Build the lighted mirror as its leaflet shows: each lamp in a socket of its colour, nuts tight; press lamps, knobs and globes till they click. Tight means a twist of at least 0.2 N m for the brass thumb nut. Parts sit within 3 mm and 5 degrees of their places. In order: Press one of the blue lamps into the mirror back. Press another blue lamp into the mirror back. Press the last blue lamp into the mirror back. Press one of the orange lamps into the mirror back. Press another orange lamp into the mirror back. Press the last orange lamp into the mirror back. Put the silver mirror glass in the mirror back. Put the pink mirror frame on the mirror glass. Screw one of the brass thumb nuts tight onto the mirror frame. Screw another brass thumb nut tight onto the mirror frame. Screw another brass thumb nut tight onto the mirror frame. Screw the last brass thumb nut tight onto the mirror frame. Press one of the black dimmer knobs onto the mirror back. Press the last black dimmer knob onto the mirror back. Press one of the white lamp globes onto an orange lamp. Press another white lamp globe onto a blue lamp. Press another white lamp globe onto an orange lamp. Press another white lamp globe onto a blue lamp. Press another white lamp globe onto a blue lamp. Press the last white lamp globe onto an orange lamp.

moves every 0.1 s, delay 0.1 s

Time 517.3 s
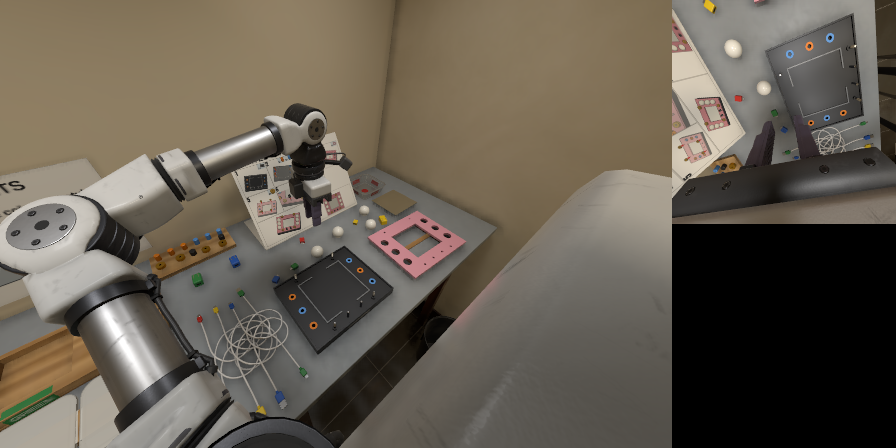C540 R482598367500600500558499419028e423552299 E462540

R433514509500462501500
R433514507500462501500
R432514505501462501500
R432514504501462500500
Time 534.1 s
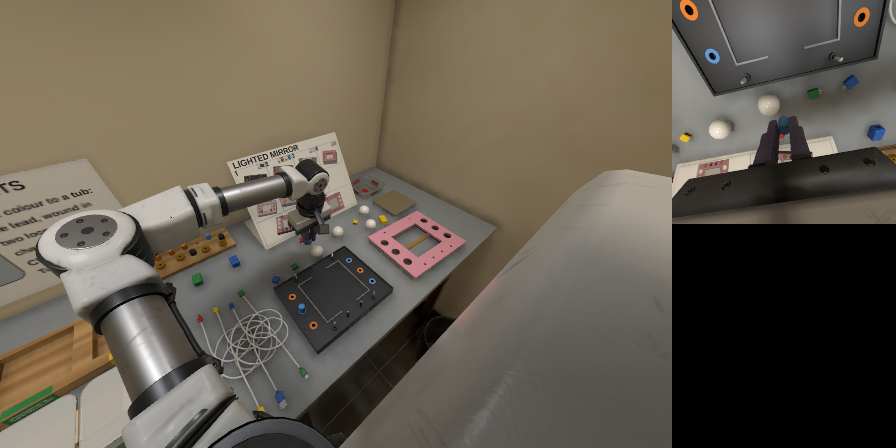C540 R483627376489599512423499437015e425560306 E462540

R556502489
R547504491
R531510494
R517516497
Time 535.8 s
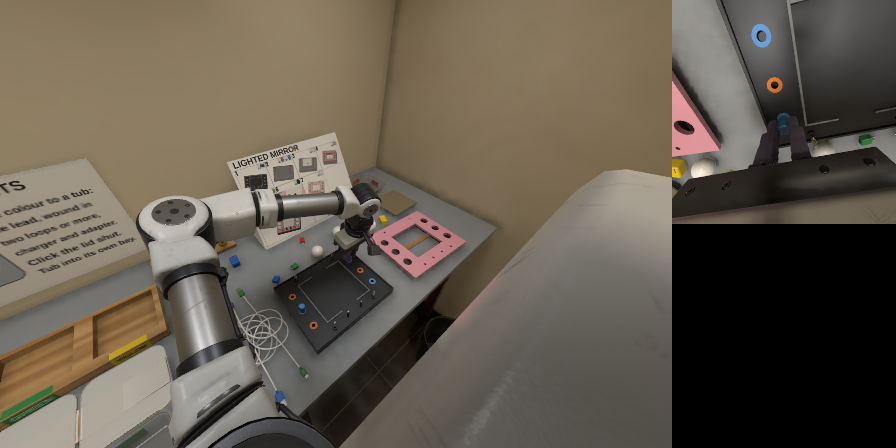C540 R510640371490599512423499437015e439564319 E462540

R500505500
R500502501
R500499501
hold
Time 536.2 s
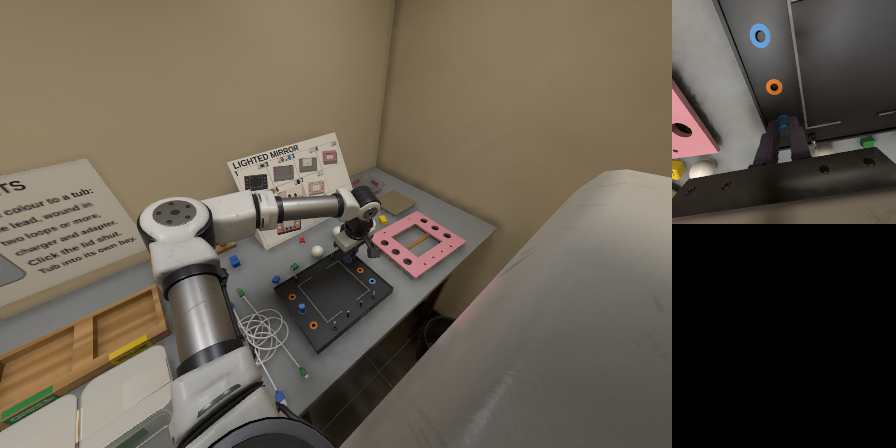C540 R510640371490599513423500437015e439565319 E462540

hold
R500499501500500499514
R500499501500500500511
hold
hold
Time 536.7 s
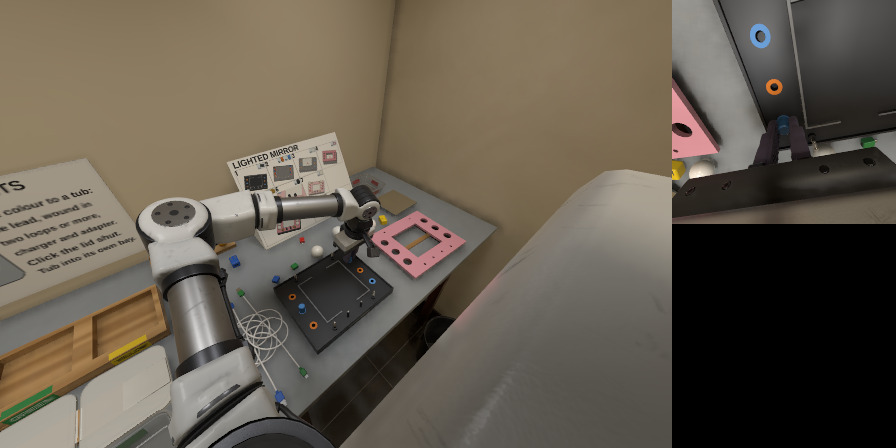C540 R510640371490599512423500437015e439565319 E462540

hold
hold
R500498500
R500493500
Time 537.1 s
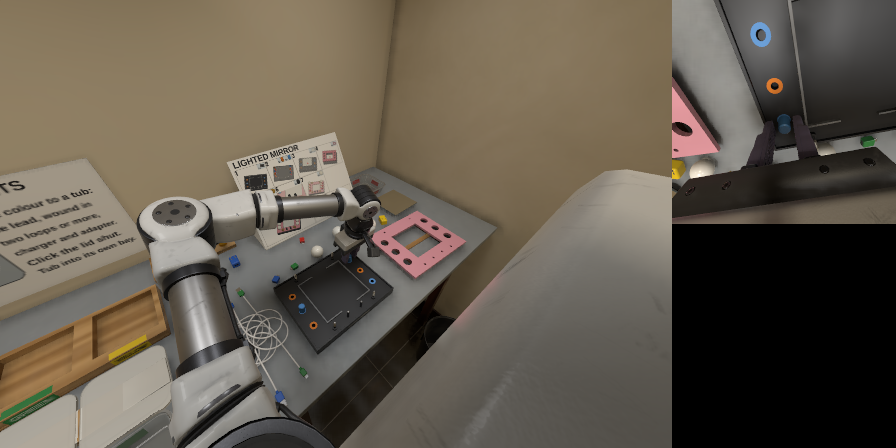C540 R510640371490599512423500437026e439565319 E462540

R499486500
R493480501500500500503
R484479503
R469485505
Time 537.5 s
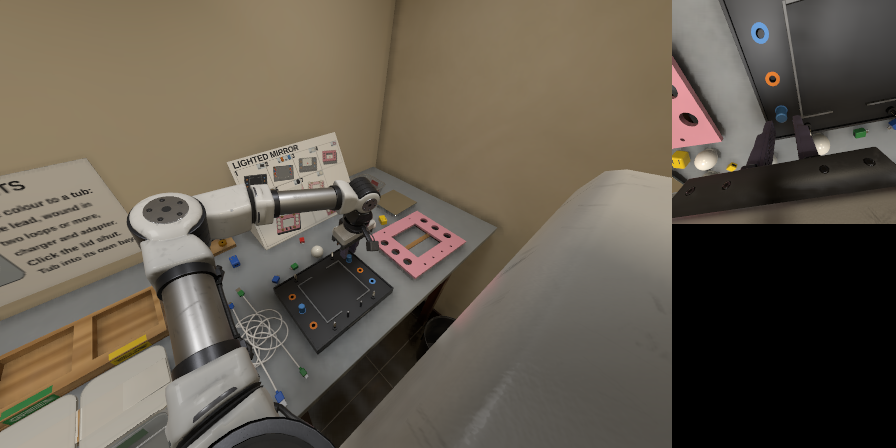C540 R508634371490599513423500437027e438562318 E462540

R453492508
R443497508
R439499508
R437499507
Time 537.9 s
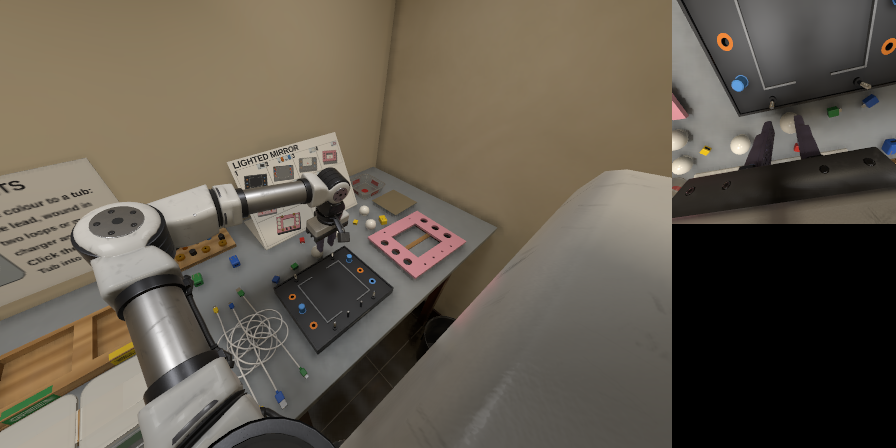C540 R489631374490599512423500437029e429560309 E462540

R436498507
R437497507
R437498507
R437498508
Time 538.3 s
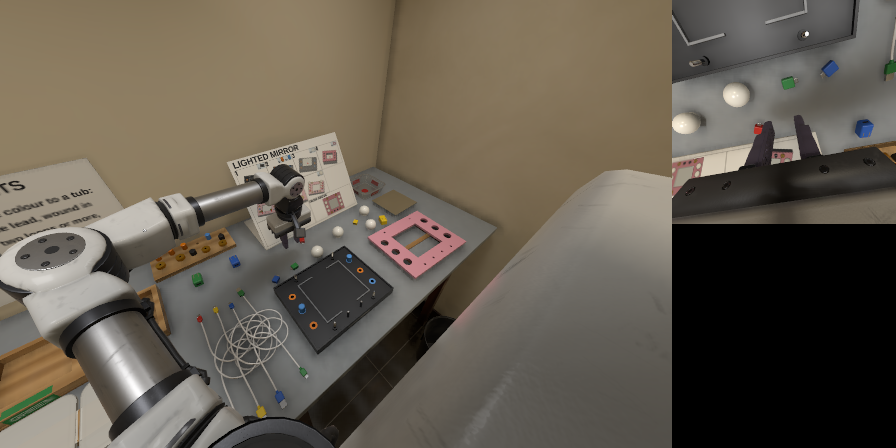C540 R463630378490599513422500437029e418561298 E462540

R437499509
R438500511
R439500512
R439500514
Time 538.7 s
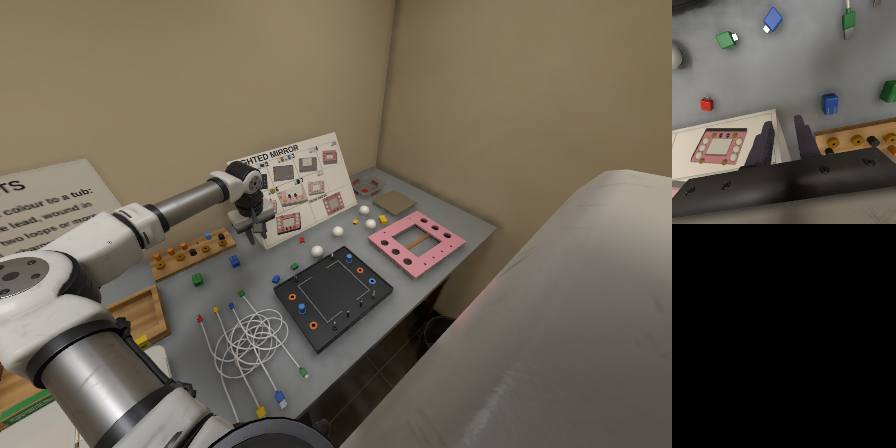C540 R437630382490599512423500437029e412564290 E462540

R439501516
R439503519
R441503521500501501500
R444504522
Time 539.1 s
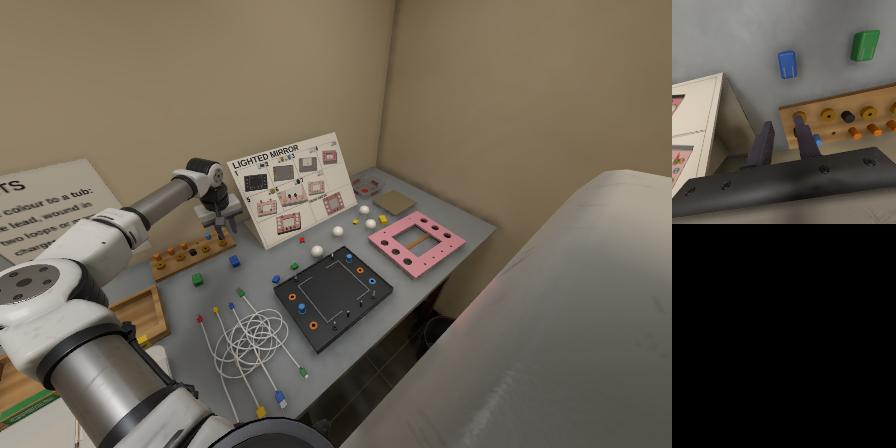C540 R412630389491599512422501437029e412568291 E462540

R448504522
R459505519
R472506514
R485507508
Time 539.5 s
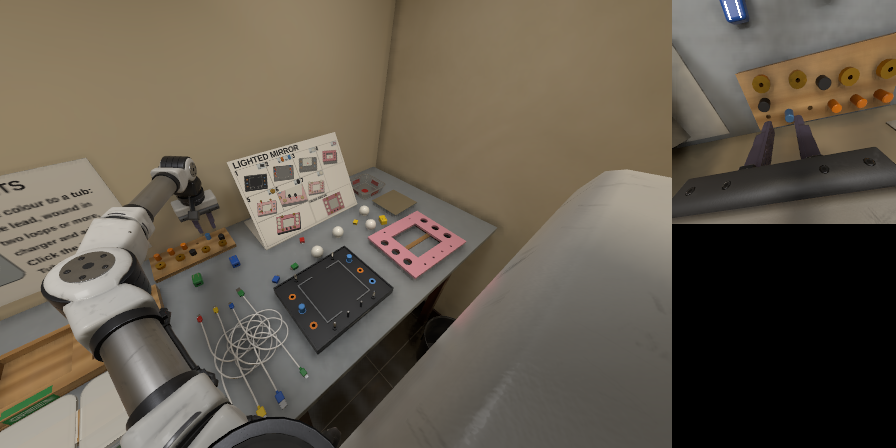C540 R392632397491599512422501438029e418573301 E462540

R495508503
R500505501
hold
hold
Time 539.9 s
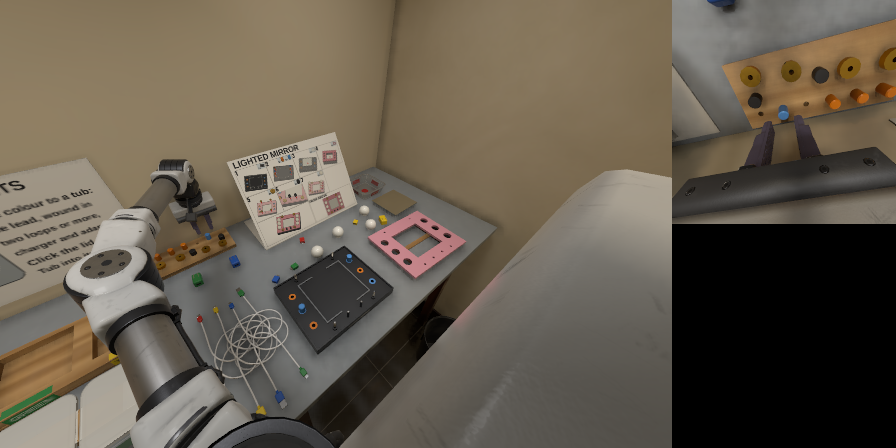C540 R390634398490599513422500438029e420576304 E462540

R500500500
R500502500
R500508500
R500514500
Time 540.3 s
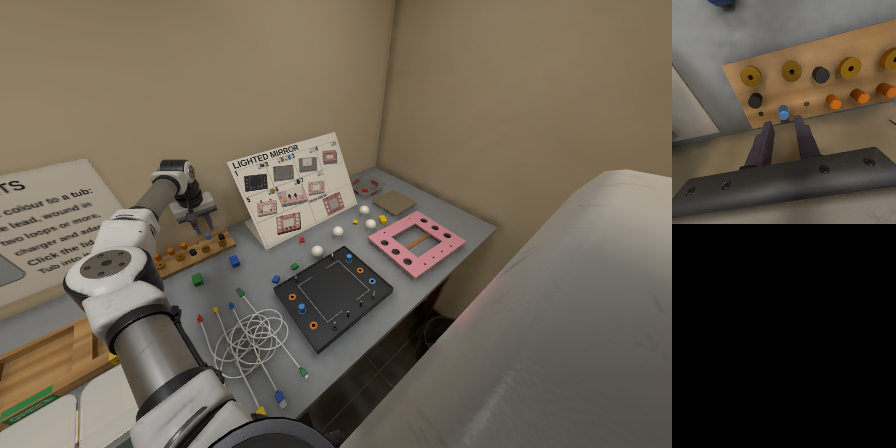C540 R390635398490599513422500438029e420576304 E462540

R500518500
R500518500500499500480
R500512500
R500505500500500500500
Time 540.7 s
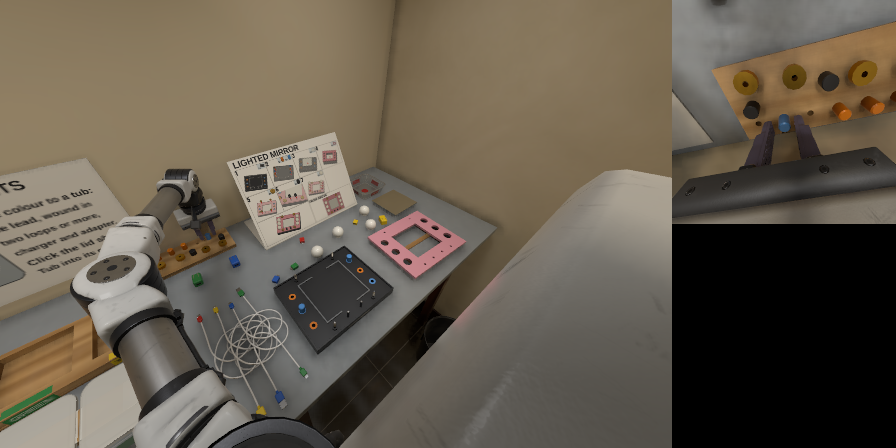C540 R390642398490599512422500437029e419579304 E462540

hold
hold
hold
hold
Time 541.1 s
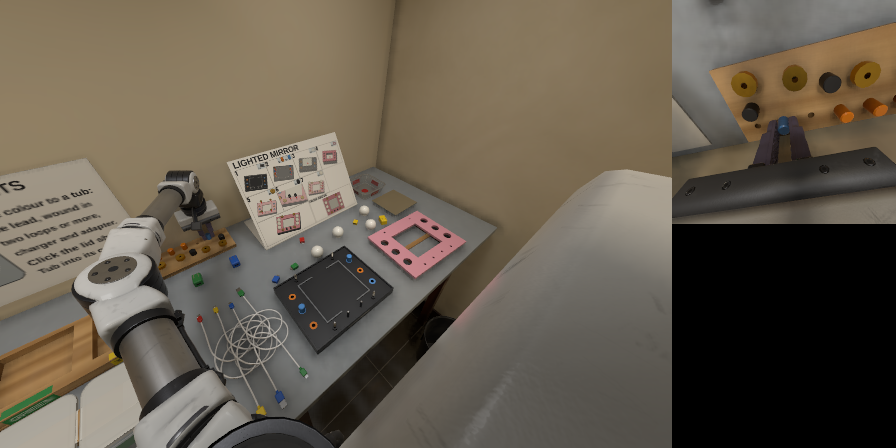C540 R390642398490599513422500437015e419580304 E462540

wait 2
R500493500
R500485500
R501474500
R505469498
R517474494
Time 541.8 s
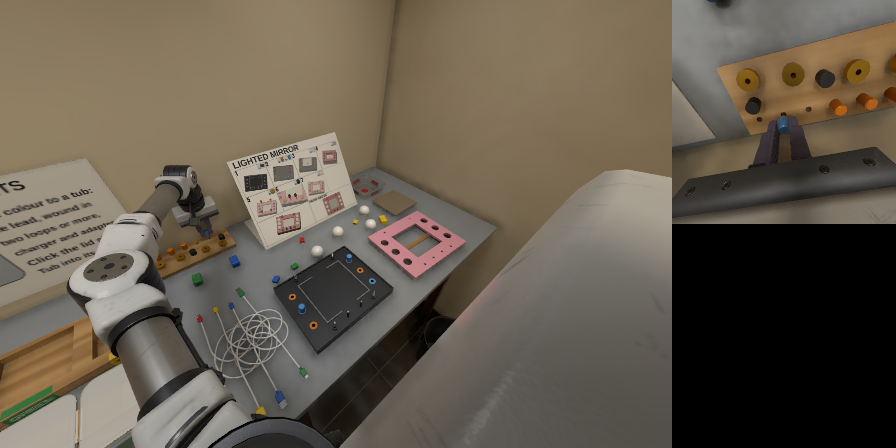C540 R390637398490599513422500437015e419577304 E462540

R531484489
R546493485
R556497482
R562500480
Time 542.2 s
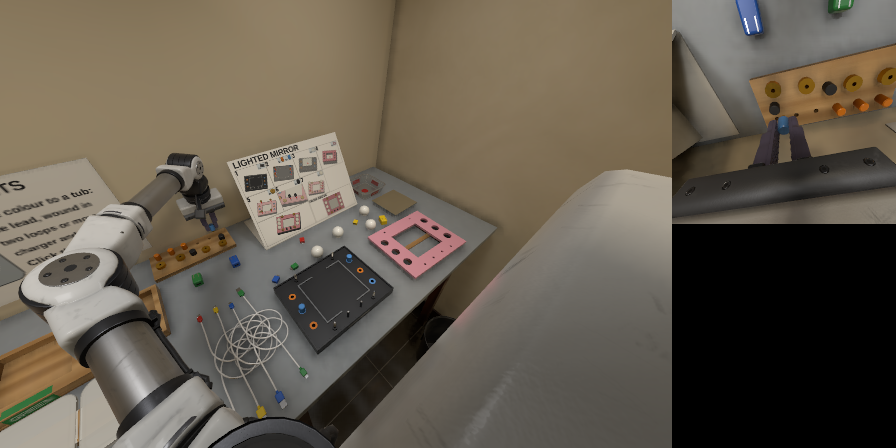C540 R401629394489599513422500437015e415570297 E462540

R562501480
R562501480
R562501479
R563501479
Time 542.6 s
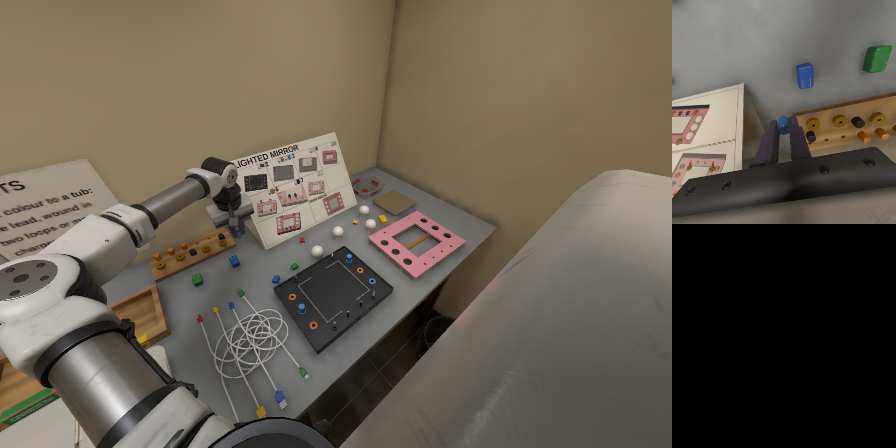C540 R426629386489599513422500437015e412566290 E462540

R562501480
R562500480
R563500480500500499500
R563500480e510497514
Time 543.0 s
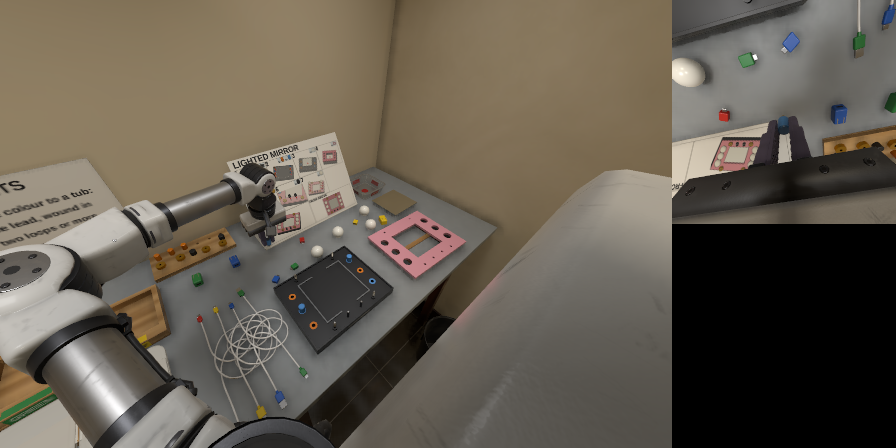C540 R452629377489599513422500437015e414562291 E462540

R562500480
R561501479
R561500479
R562500479
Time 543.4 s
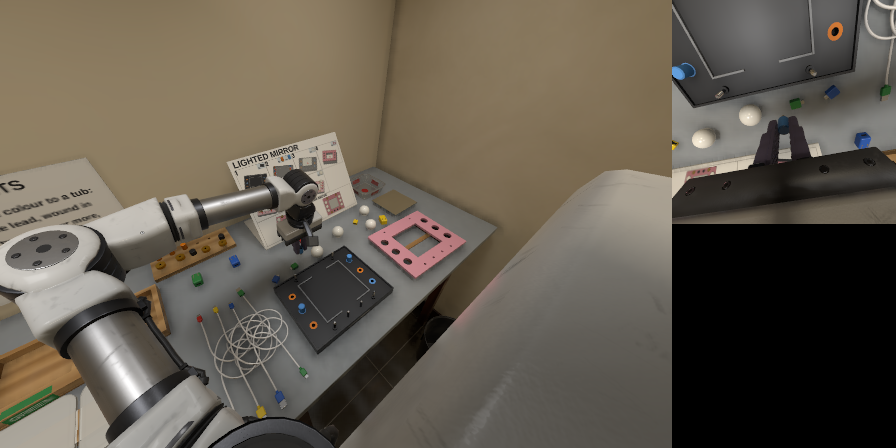C540 R477629368489599513422500437015e419559298 E462540

R562500480
R561500480
R560500480
R558500480500500499500
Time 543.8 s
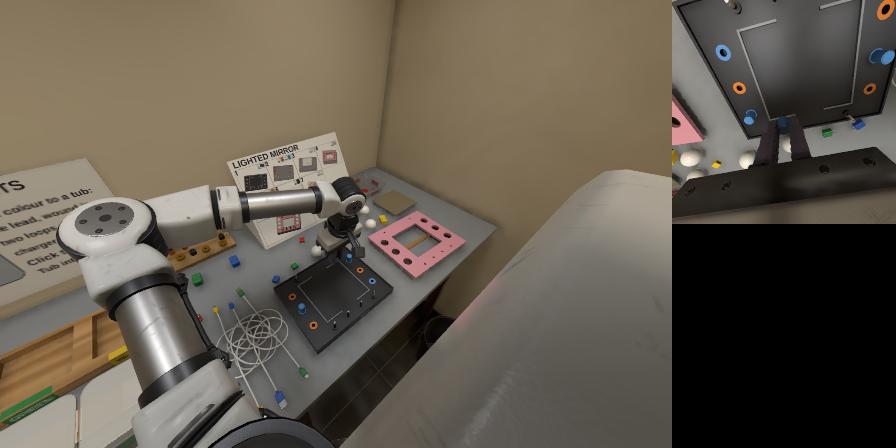C540 R502629360489599513422500437015e430557309 E462540

R552502482
R538506487
R523511492
R511512497
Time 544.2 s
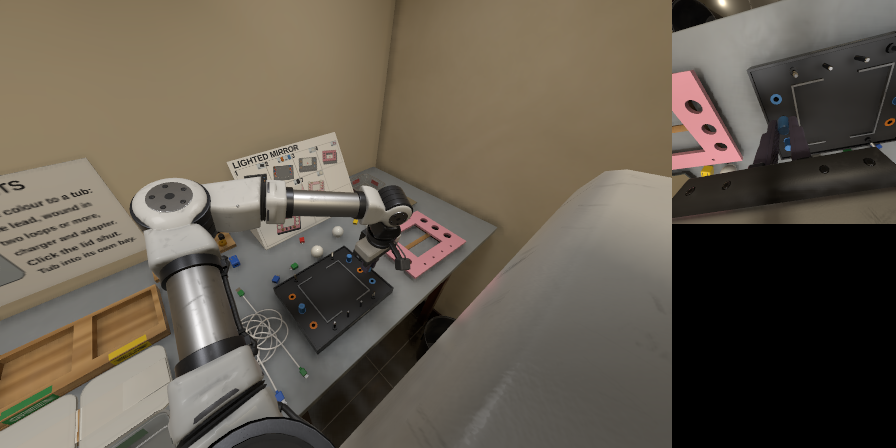C540 R523630352490599513422500437015e444557319 E462540

R503511499
R500506500
hold
hold
